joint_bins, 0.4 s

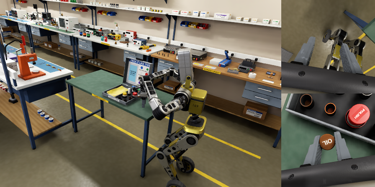R joints 96 38 -94 104 70 -67 52, 534 -99 107, 50 18 -85, 34 -94 0, 26. L joints 145 79 -108 120 118 -115 61, 291 339 251, 0 0 -100, 26 -97 0, 51. Torso joints 317. Base. Camera -231 1607 1019, 36 -82 -44, -90 -42 5

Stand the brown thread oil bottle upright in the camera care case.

127 73 127 56 136 134 114 34 128 127 128 127 129 128 128 117 127 128 128 128
